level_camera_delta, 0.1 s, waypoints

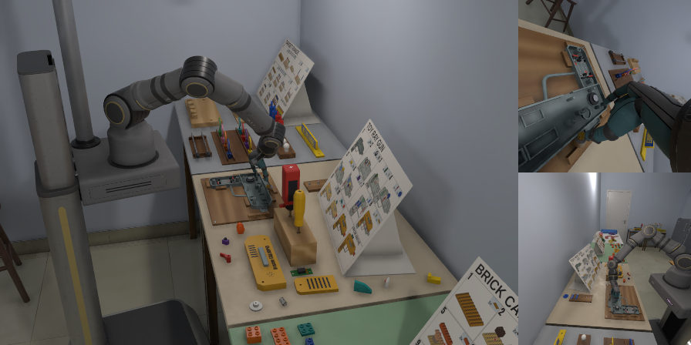R -3 840 1599, 14 98 12, -54 -2 84, 38, tips 13 5 105, 13 75 106, 6 37 63. Base. Camera 901, 0 46 89, 100 1 0

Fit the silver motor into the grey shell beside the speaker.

R503500494510513488494t500505499i500494499m500500500
